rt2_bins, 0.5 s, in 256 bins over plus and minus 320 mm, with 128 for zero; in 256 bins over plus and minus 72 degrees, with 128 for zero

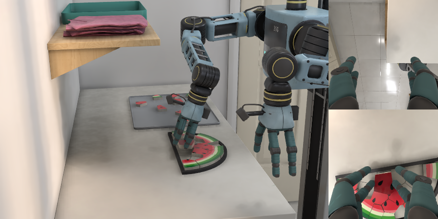R 433 75 56, 34 -7 -94, -16 -99 1, 50, tips 19 -33 131, 19 33 131, -19 28 133, -19 -27 133. L 281 480 162, 0 0 -100, 0 -100 0, 112, tips 19 66 131, 19 -66 131, -19 -66 131, -19 66 131. Base. Camera 637 1389 602, -11 -94 -32, -99 12 -2

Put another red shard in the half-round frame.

0 128 128 126 128 128 128 140 128 128 128 128 128 128 128 128 128 128 128 128 128 128 128 128 128 128 0 128 128 128 128 128 128 128 128 128 128 128 128 128 128 128
